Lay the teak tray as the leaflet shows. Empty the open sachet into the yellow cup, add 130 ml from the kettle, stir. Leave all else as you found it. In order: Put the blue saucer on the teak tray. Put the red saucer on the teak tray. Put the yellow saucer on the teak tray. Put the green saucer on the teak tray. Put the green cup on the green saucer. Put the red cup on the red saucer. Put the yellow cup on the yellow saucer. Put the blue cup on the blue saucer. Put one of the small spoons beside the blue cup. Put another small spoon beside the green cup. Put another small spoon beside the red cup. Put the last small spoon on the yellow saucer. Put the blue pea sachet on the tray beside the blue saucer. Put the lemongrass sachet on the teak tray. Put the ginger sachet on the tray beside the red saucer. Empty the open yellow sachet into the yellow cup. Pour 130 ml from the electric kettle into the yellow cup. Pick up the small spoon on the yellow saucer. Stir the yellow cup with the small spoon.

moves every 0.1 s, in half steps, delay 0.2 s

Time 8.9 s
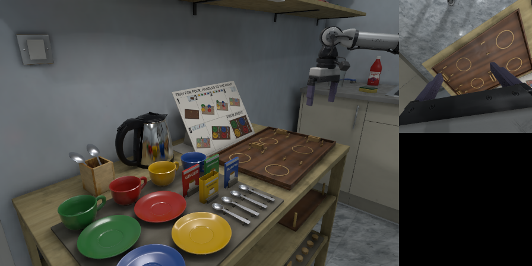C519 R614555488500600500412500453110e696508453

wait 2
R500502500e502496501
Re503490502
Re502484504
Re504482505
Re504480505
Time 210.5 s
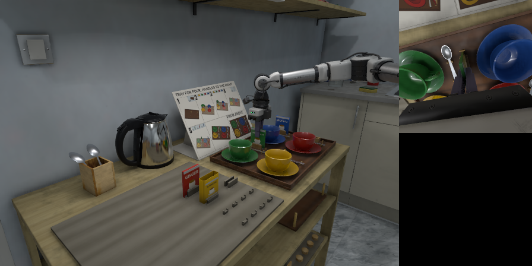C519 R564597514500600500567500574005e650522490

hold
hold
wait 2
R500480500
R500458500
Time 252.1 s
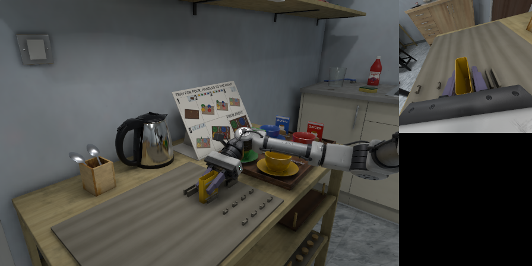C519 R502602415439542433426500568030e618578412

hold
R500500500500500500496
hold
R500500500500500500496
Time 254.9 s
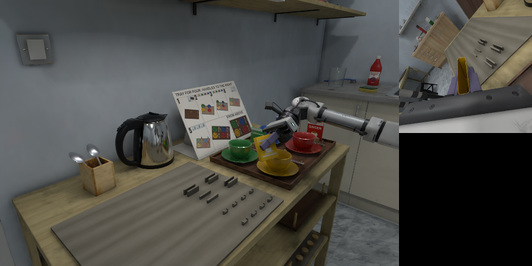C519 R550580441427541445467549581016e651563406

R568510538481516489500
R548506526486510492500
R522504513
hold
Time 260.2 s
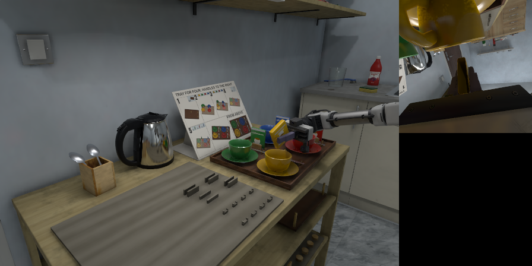C519 R565579457417510446554500416016e653542413

R500522500
hold
R500494500
R500486500
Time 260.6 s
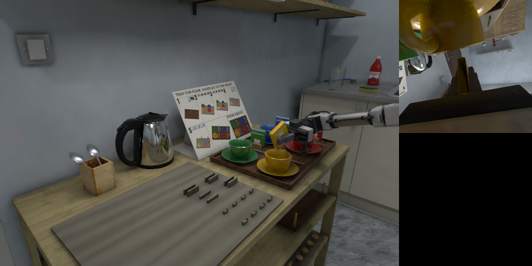C519 R565581457417510446555500416016e652543413

R500482500
R500484500
R500502500e498494503
R500520500
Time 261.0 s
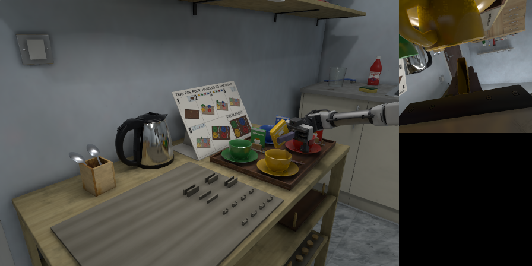C519 R565579457417510446554500416016e653542413

R498522499
hold
R500502500
hold
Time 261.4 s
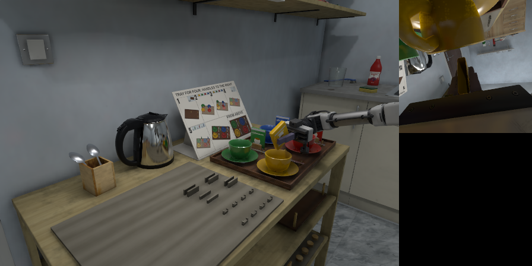C519 R565581457417510446555500416016e652542414

hold
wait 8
R498502499508500491500
R496502495520498482500
R497502489536494482500
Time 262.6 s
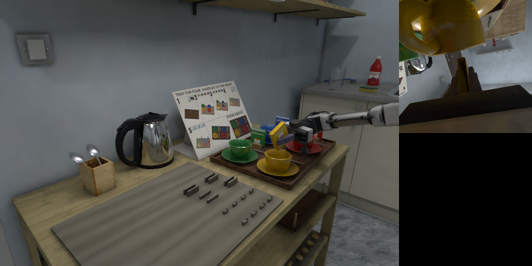C519 R565581457417510446555500416016e652542414

R502502485549490492500
R507502483557484510500
R512502484558480524500
R512504484555478532500
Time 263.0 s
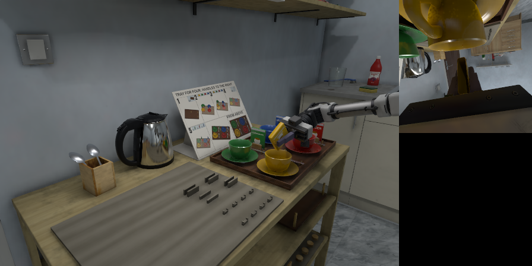C519 R565581455420530448558513420016e655534413

R512504484554476531500
R512506484553476533500
R513506486553476533500
R512506488554476534500
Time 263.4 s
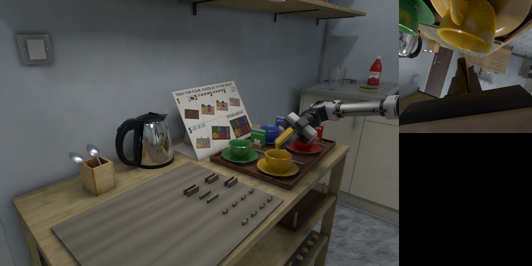C519 R567582452422536449562553442016e660538408

R511506490555474532500
R510504492553474533500
R508500493553474533500
R505498496553474533500
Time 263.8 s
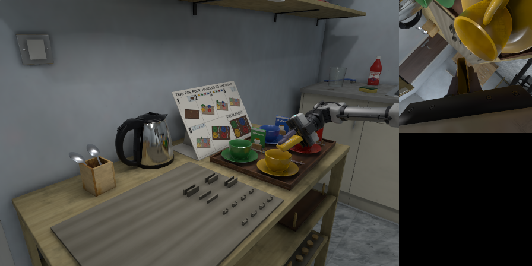C519 R569583450422537449553582479016e662545404

R503494499553474533500e498522492
R501492503553474533500
R498490503553474533500
R495490504553474533500
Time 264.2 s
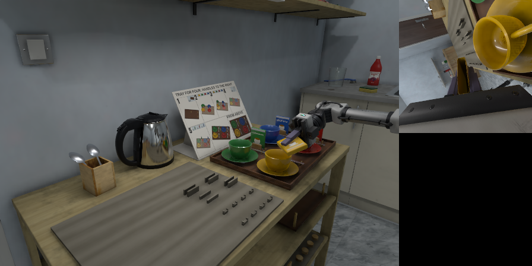C519 R571583449423538449532593520016e662551402

R492490507553474533500
R484492504553474533500
R470492496551472532500
R443494478545472526500
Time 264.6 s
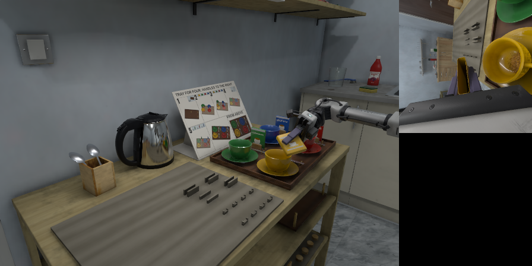C519 R570581450423539449504582557016e660556402

R420494463538472522500
R403496448532474521500
R400496446528474519500
R398498445526474520500e455516525
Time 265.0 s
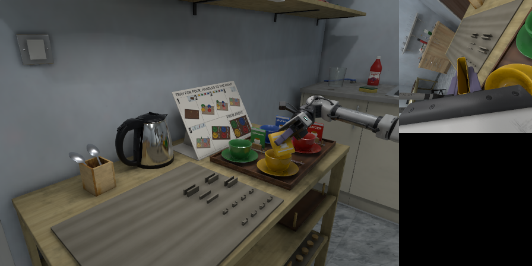C519 R559580446426541447477558578016e655561404

R396500444526474520500
R397502442525476521500
R397504442523476520500
R398510445523476520500
